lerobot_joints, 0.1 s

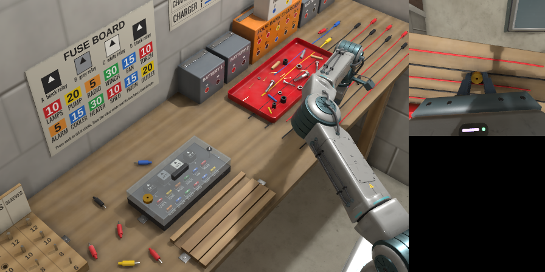R joints 28 77 -74 64 72 81 -94, 420 -551 14, 0 0 -100, -9 100 0, 26. Torso joints 496. Base. Camera 124 705 1150, 37 -59 -72, -84 -54 1
{"j1.pos": 27.6, "j2.pos": 77.4, "j3.pos": -73.7, "j4.pos": 64.2, "j5.pos": 71.6, "j6.pos": 81.4, "j7.pos": -93.6, "grip.pos": 23, "t1.pos": 495.9, "forward.pos": 0.0, "left.pos": 0.0, "turn_left.pos": 0.0}

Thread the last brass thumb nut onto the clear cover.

{"j1.pos": 27.2, "j2.pos": 75.9, "j3.pos": -74.5, "j4.pos": 64.2, "j5.pos": 70.7, "j6.pos": 82.8, "j7.pos": -93.9, "grip.pos": 0, "t1.pos": 496.0, "forward.pos": 0.0, "left.pos": 0.0, "turn_left.pos": 0.0}
